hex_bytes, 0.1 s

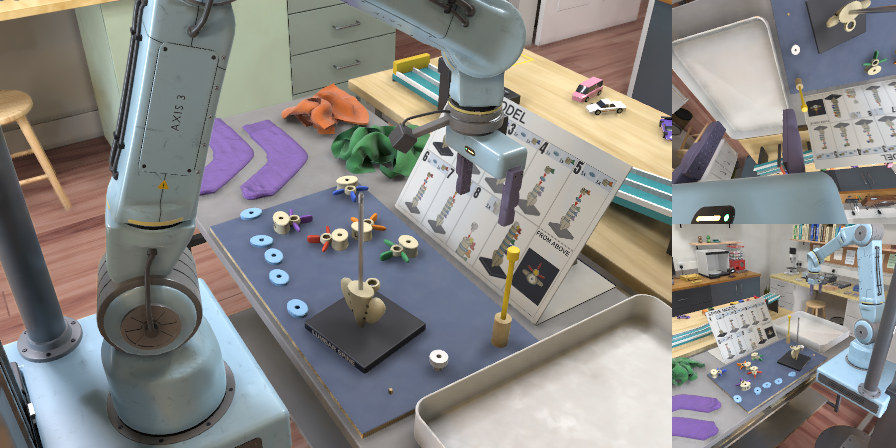R 157 484 763, 0 100 0, -50 0 87, 72. Base. Camera 871, -1 58 82, 100 2 0

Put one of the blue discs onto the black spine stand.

7E98D280080982678165F800805800
